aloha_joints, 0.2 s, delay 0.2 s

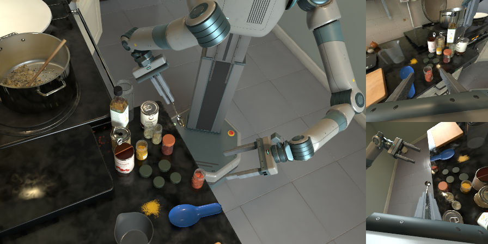R joints 105 -14 132 138 105 96 44, 441 -240 236, 31 60 -74, 31 -80 -52, 8. L joints 47 32 -57 89 95 -53 128, 648 10 171, 9 -83 -55, -99 -11 0, 85. Torso joints 932. Camera 1240 -211 1178, -60 3 -80, -11 99 12
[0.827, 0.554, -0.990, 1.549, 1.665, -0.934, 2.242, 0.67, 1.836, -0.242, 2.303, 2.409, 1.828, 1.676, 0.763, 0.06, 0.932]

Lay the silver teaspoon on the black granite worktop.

[0.827, 0.553, -0.989, 1.548, 1.666, -0.934, 2.241, 0.67, 1.643, -0.292, 2.416, 2.453, 2.127, 1.668, 0.541, 0.00, 0.932]
